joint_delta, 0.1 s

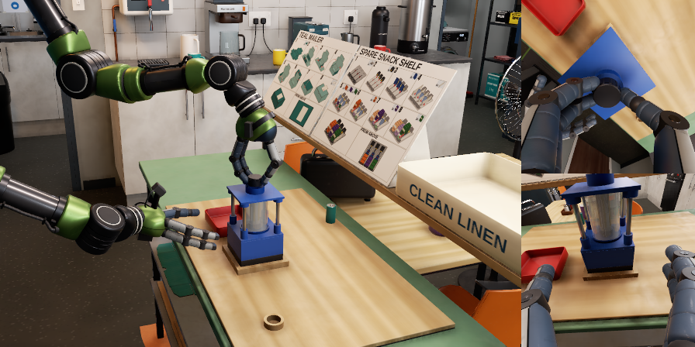R joints 4 -28 87 105 -46 -22, 426 -160 115, 96 0 -27, 0 -100 0, 126, tips 0 -75 146, 12 74 147, -12 74 147. L joints -38 24 77 6 -61 170, 550 -159 214, 0 0 -100, 69 -73 0, 21, tips 0 20 144, 12 -18 146, -12 -19 146. Torso joints 845. Base. Camera 166 -1206 644, 33 87 -35, 94 -35 1

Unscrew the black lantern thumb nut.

R500500500501500499500t500500500i500500500m500500500 L507502498544489431487t500500500m500499500 B500500500
